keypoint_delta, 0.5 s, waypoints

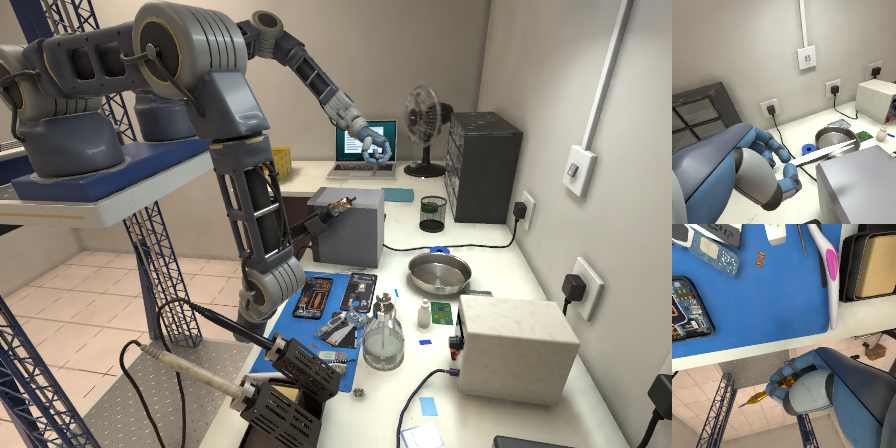R -208 456 510, -45 36 82, -21 85 -48, 0, tips 20 36 102, 20 49 106, 4 41 103, -9 32 50. L 101 269 893, -4 81 -58, -100 1 8, 0, tips 15 -29 90, 16 -46 92, 6 -37 57, -9 -35 51. Camera 516, -3 45 89, 100 6 0

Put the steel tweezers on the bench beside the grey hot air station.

R500500500t496504498i498493497m500500500r500500500 L414528486494500500503500499t500497499i500504498m500500499r500500499
